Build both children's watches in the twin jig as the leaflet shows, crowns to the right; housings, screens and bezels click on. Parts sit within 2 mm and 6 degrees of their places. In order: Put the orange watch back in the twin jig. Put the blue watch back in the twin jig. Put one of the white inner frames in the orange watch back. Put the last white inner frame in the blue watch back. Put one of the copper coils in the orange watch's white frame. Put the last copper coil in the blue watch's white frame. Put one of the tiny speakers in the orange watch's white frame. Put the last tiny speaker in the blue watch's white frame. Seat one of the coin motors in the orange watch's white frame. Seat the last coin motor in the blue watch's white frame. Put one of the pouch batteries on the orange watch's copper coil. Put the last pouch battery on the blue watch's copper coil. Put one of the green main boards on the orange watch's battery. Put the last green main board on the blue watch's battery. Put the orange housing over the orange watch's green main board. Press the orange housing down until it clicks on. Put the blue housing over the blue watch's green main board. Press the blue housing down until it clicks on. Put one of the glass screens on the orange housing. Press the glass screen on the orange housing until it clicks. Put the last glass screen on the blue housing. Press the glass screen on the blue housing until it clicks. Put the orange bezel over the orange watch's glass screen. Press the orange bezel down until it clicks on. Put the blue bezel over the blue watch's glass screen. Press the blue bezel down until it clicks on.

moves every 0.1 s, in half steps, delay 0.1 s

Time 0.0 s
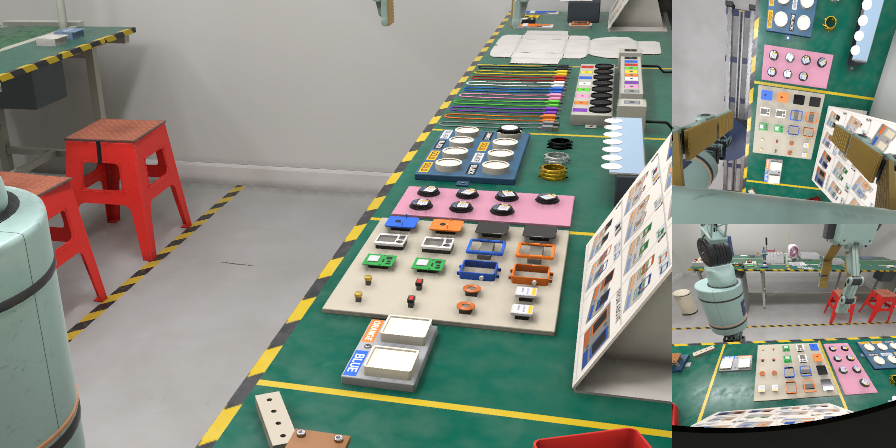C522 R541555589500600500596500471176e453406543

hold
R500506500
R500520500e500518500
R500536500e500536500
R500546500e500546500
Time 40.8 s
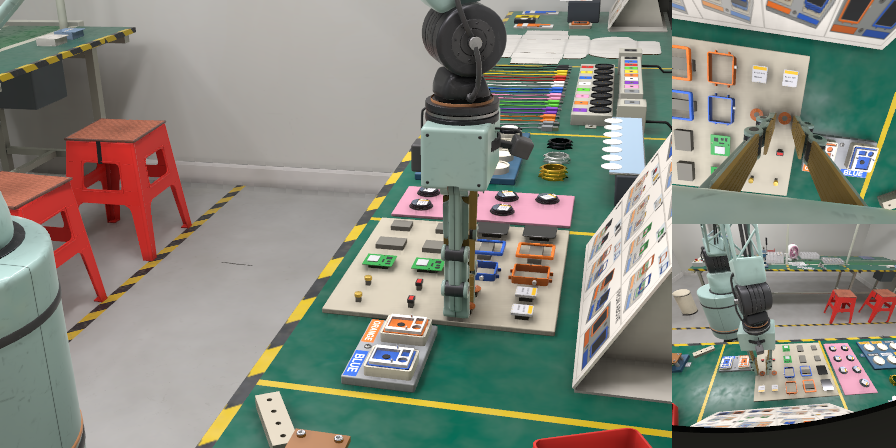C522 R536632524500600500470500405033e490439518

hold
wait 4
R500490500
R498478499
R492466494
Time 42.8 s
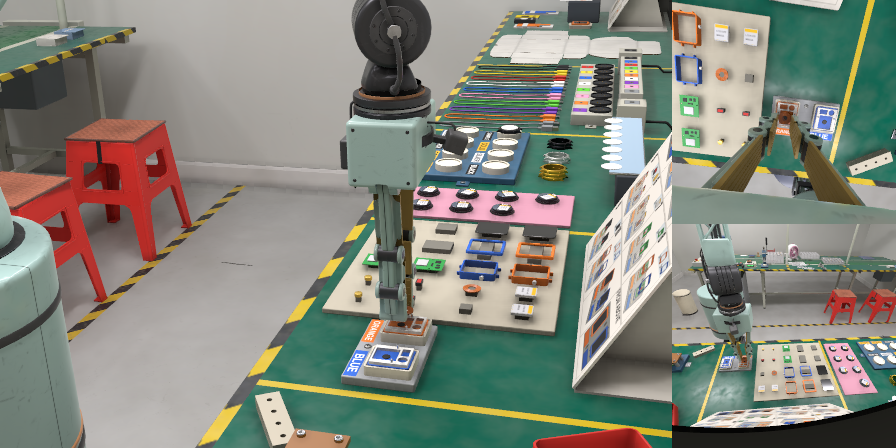C522 R514625509501600500470500405024e478428507

hold
hold
hold
hold
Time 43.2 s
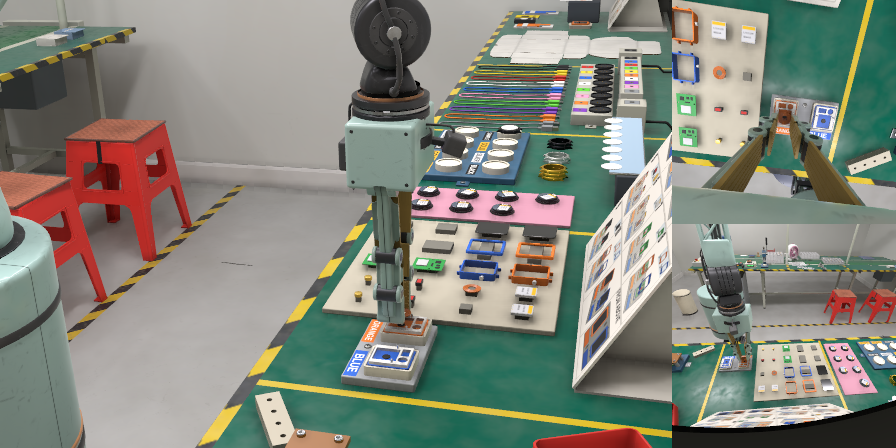C522 R514625509500600500470500404024e479428507

hold
hold
R500506500
R500510500
R500510500
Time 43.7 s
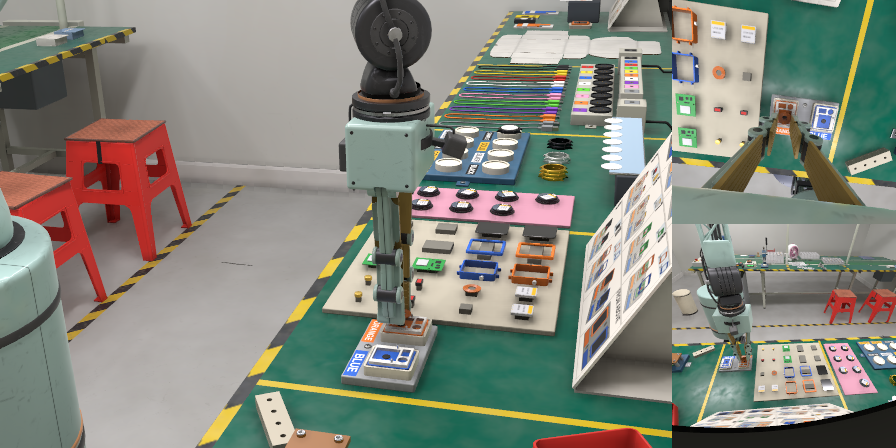C522 R514626509500600500470500405024e479428507

R498506499500500500506
hold
hold
hold
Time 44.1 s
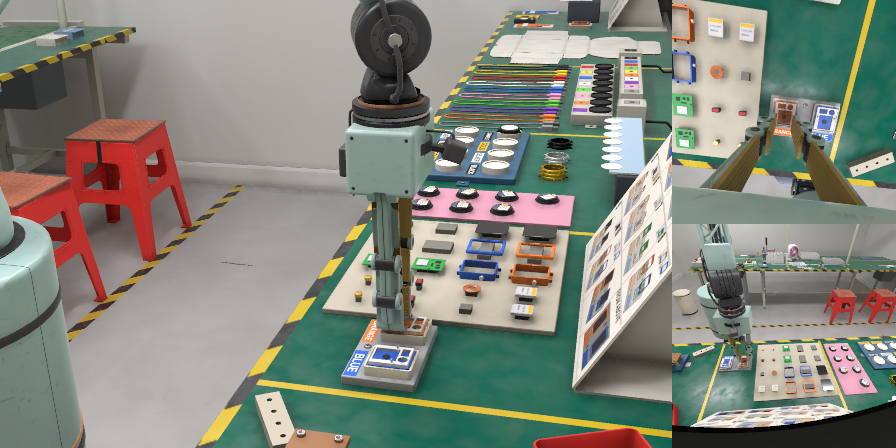C522 R514627508500600500470500405030e480429507

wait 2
R499492502
R501482503
R509478509
R521480521500500500503
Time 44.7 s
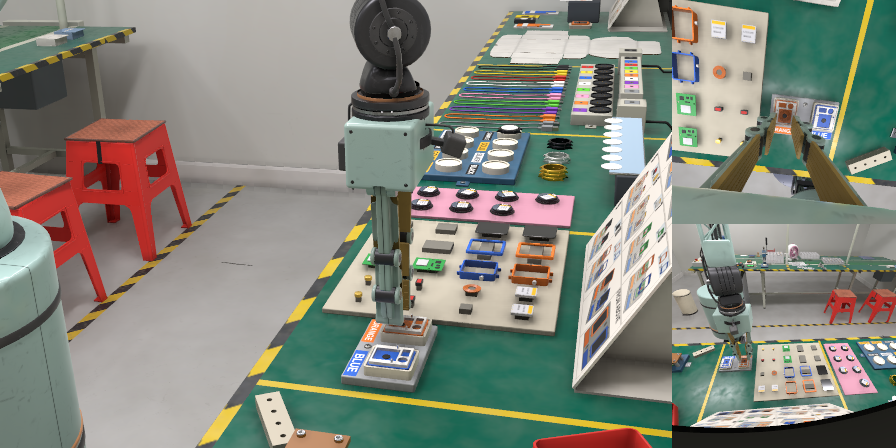C522 R514625509500600500470500405030e479428508

R536486540
R550490556
R567500568
R575506579
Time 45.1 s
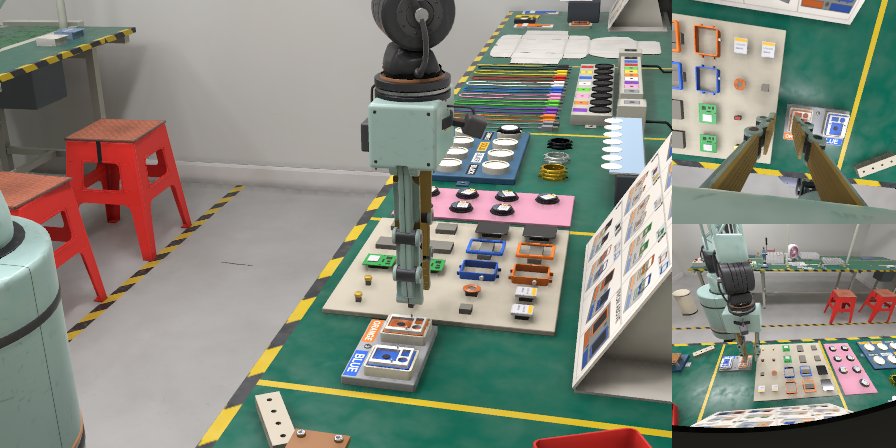C522 R522622518500600499470499405034e478428513

R571516577
R561522566
R547522550
R535520537
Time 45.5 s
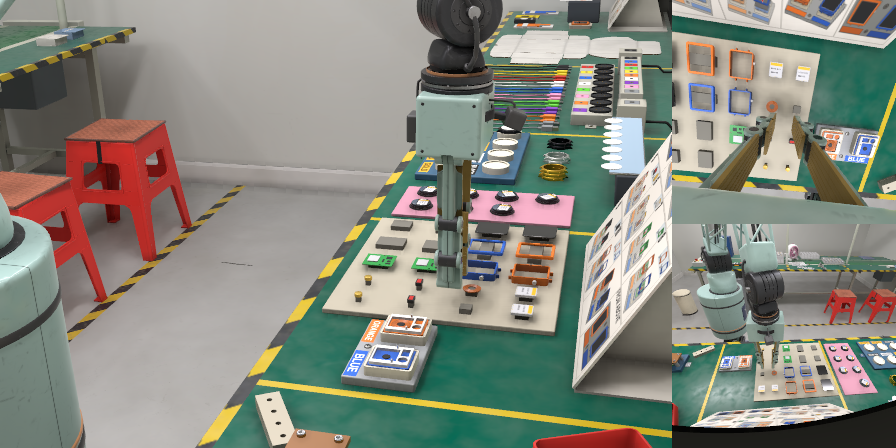C522 R536625533498600498470498405033e485434523

R521514521
R510508512
R503502504
hold
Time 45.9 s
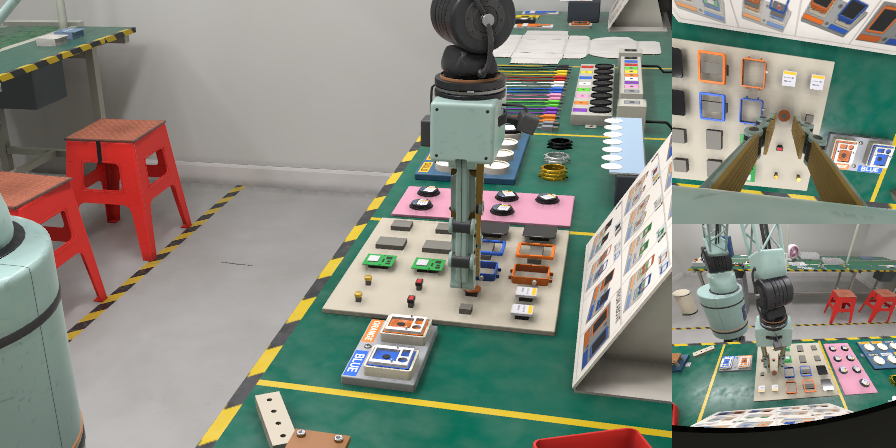C522 R540628537499600499470499405033e488438527

hold
R500500500
hold
hold
hold
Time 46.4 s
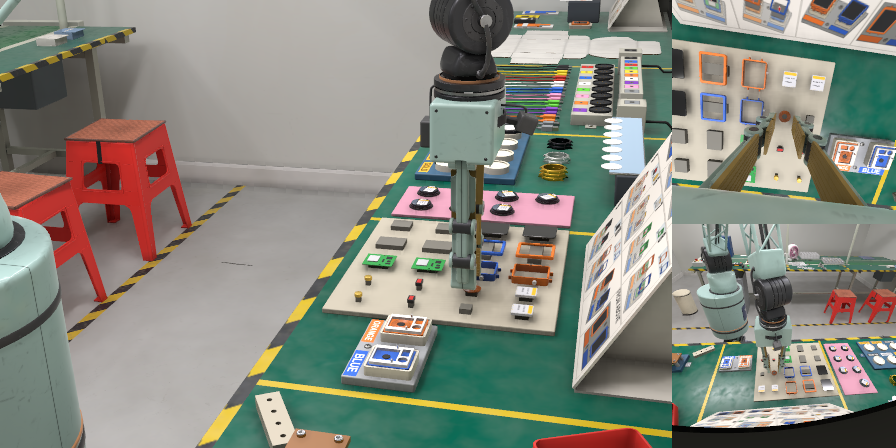C522 R540628537500600500470500405033e488438526

R500508500
R500518500
R500520500
R500514500
R500506500
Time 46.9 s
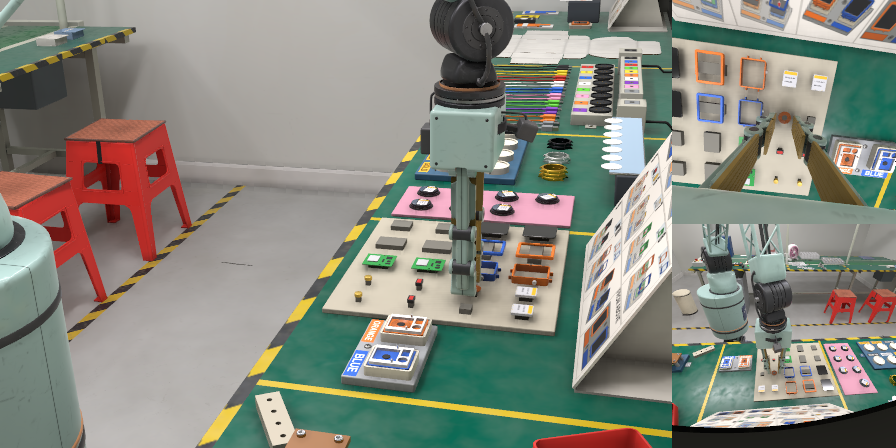C522 R540631537500600500470500405033e490440527

R500504500
hold
R500500500500498500489
hold
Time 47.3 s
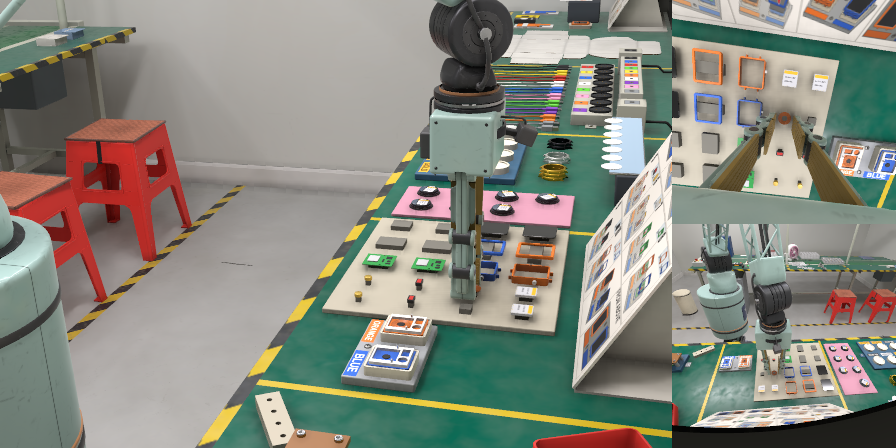C522 R540632537500600500470500405033e491441527

hold
hold
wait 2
R500490500
R498478499
